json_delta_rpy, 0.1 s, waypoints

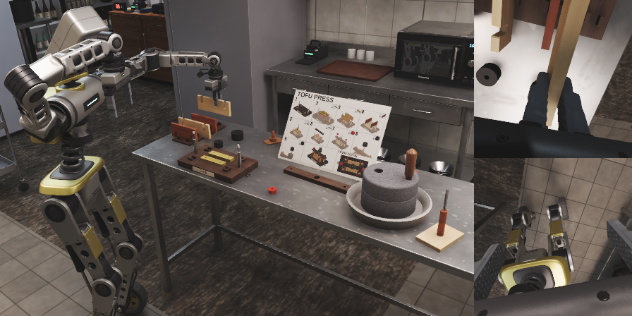R 303 -157 1260, 0 0 -100, 0 -100 0, 110. L 435 563 1013, 0 0 -100, 47 88 0, 11. Base. Camera 961 -1462 1760, -19 87 -45, 98 19 -6

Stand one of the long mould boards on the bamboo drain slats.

{"right": {"position": {"x": 0.3, "y": 0.7, "z": 0.5}}, "left": {"position": {"x": 18.5, "y": -49.8, "z": 0.0}, "rotation": {"roll": 0.0, "pitch": 0.0, "yaw": 0.1}, "grip": 0.00}, "base": {"forward": 0.3, "left": -0.1, "turn_left": 0.0}}
